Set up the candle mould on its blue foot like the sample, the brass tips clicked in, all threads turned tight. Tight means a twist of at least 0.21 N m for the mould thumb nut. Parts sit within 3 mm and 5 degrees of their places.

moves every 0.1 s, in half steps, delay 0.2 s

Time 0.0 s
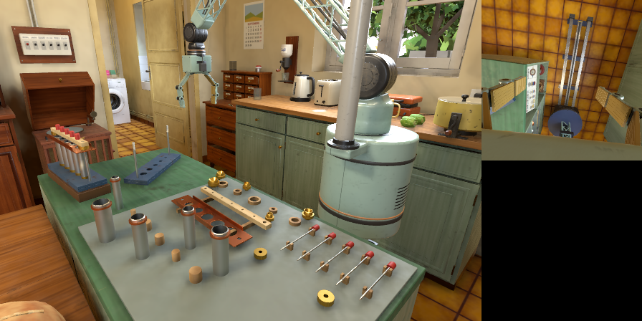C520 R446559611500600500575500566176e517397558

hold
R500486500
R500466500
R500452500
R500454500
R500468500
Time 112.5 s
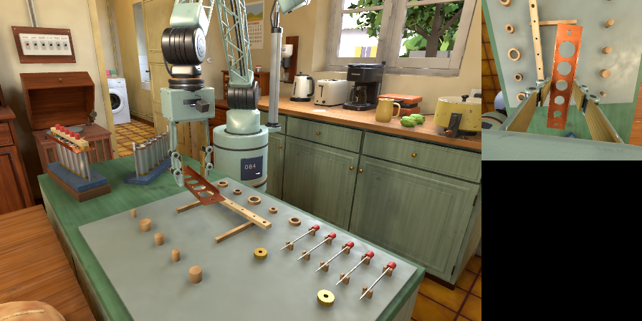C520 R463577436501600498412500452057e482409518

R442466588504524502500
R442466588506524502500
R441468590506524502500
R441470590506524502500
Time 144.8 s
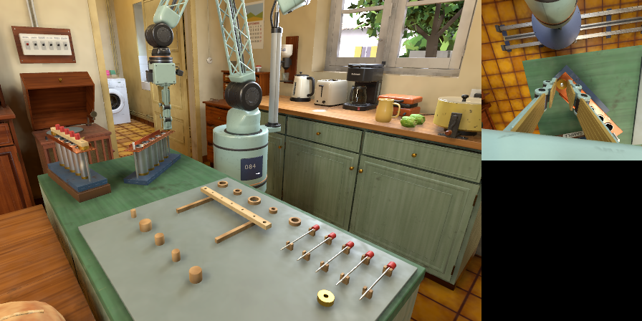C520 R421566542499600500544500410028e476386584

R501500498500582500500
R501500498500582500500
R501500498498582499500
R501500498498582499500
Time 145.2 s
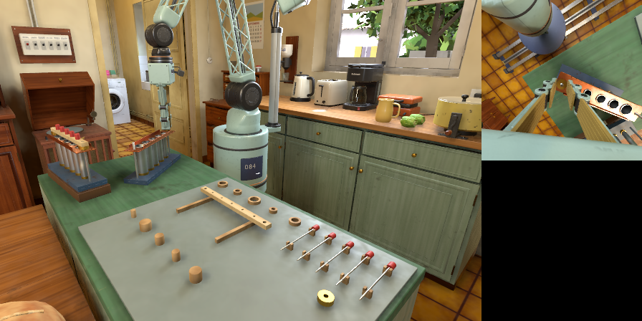C520 R421566542499600500492500400028e476386584

R501500498500582500500
R501500498500582500500
R502500496498582499500
R500500496498582499500
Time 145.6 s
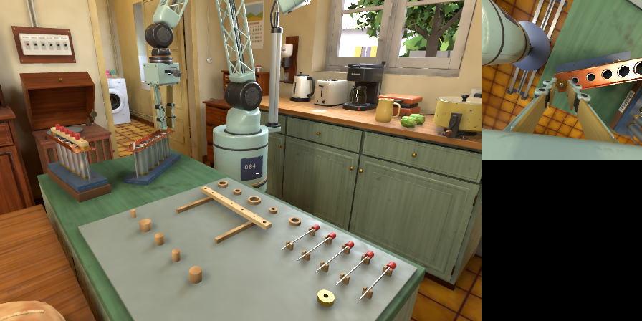C520 R421566542499600501437500422028e476386584

R499500497498582499500
R499500497497582501500
R499500497499584502500
R499500497500582500500
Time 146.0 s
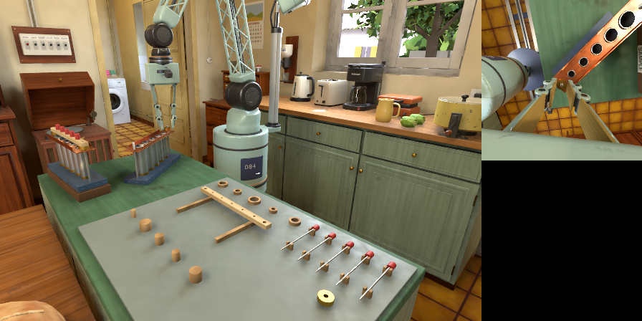C520 R421566542500600500404500472028e476386584

R499500497498582499500
R499500497497582501500
R499500497499582502500
R497500497500582500500
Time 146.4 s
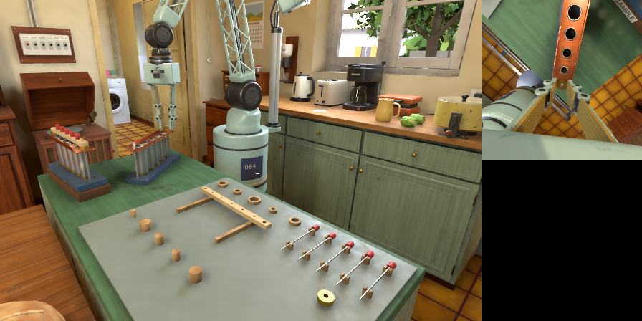C520 R421566542500600500405500531028e476386584

R497500497498582499500
R497500497497582501500
R499500497499582502500
R499500497499584502500
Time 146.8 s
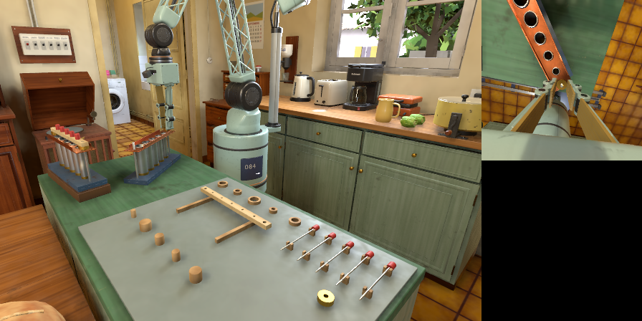C520 R421567542500600500439500579028e476386584

R497500497498582499500
R498500499498582499500
R498500499499582502500
R499500497499582502500
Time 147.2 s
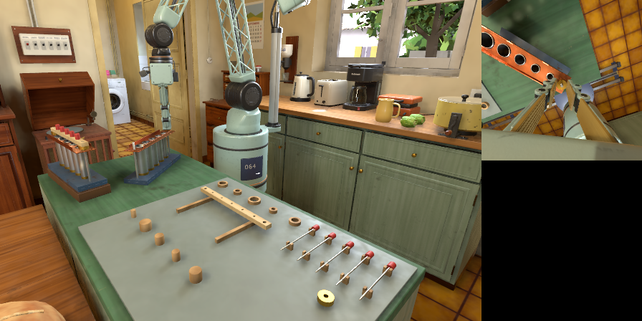C520 R421567542500600500495500600028e475386584

R499500497499582502500
R498500499498582499500
R498500499498582499500
R498500499497582501500
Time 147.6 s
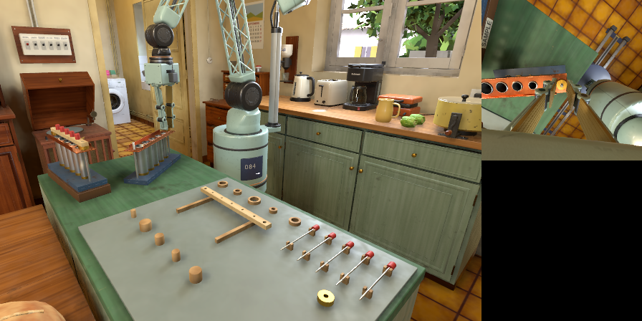C520 R421567542500600501553500585028e476386584

R498500499499582502500
R499500497499580502500
R499500497500580500500
R498500499498582499500
